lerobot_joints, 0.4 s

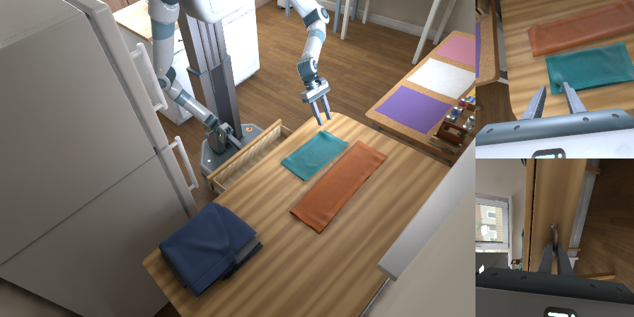R joints -20 14 -35 61 53 48 60, 342 -213 695, 96 0 -27, -27 0 -96, 11. L joints 35 23 -70 94 14 -70 61, 619 73 866, 50 -7 -86, -13 -99 0, 45. Torso joints 945. Base. Camera 1173 -855 1882, -53 38 -76, 69 71 -12
{"right_j1.pos": -19.6, "right_j2.pos": 13.8, "right_j3.pos": -35.4, "right_j4.pos": 60.9, "right_j5.pos": 52.9, "right_j6.pos": 48.0, "right_j7.pos": 59.8, "right_grip.pos": 8, "left_j1.pos": 35.3, "left_j2.pos": 23.0, "left_j3.pos": -70.3, "left_j4.pos": 93.5, "left_j5.pos": 14.3, "left_j6.pos": -70.2, "left_j7.pos": 60.6, "left_grip.pos": 35, "t1.pos": 945.4, "forward.pos": 0.0, "left.pos": 0.0, "turn_left.pos": 0.0}

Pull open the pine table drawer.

{"right_j1.pos": -20.9, "right_j2.pos": 14.1, "right_j3.pos": -35.5, "right_j4.pos": 61.4, "right_j5.pos": 52.7, "right_j6.pos": 48.7, "right_j7.pos": 59.5, "right_grip.pos": 0, "left_j1.pos": 35.3, "left_j2.pos": 23.0, "left_j3.pos": -70.3, "left_j4.pos": 93.7, "left_j5.pos": 14.2, "left_j6.pos": -70.2, "left_j7.pos": 60.7, "left_grip.pos": 35, "t1.pos": 945.7, "forward.pos": 0.0, "left.pos": 0.0, "turn_left.pos": 0.0}
